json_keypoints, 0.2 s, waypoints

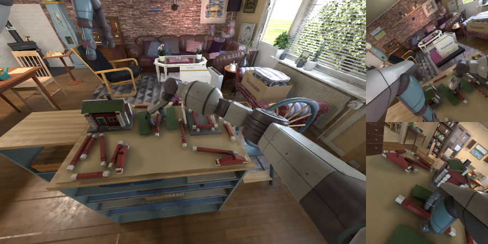R 804 86 891, 0 0 -100, -1 100 0, 31, tips 21 32 153, 30 84 155, 6 84 154. L 670 192 1330, 0 0 -100, -100 0 0, 119, tips 22 14 152, 30 -130 154, 6 -130 154. Base. Head -6 42. Camera 213 -9 1416, 74 -8 -67, -11 -99 0
{"right": {"points": [803.7, 87.0, 1011.3, 804.3, 60.8, 891.4, 803.6, 112.2, 891.2], "thumb": [20.8, 31.9, 153.5], "index": [30.2, 83.9, 154.9], "middle": [5.9, 83.6, 154.1]}, "left": {"points": [670.5, 192.0, 1449.9, 600.8, 192.1, 1330.0, 739.8, 192.1, 1329.7], "thumb": [21.5, 13.6, 151.9], "index": [29.9, -129.6, 153.6], "middle": [5.8, -130.1, 154.5]}, "base": [0.0, 0.0, 0.000], "head": [-0.106, 0.735]}

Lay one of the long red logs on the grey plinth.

{"right": {"points": [803.6, 87.3, 1010.7, 803.9, 61.1, 890.8, 803.6, 112.5, 890.6], "thumb": [21.0, 32.0, 153.5], "index": [30.2, 84.5, 154.2], "middle": [5.8, 83.7, 154.5]}, "left": {"points": [670.3, 191.8, 1449.7, 600.5, 191.9, 1329.8, 739.5, 191.9, 1329.5]}, "base": [0.0, 0.1, 0.000]}
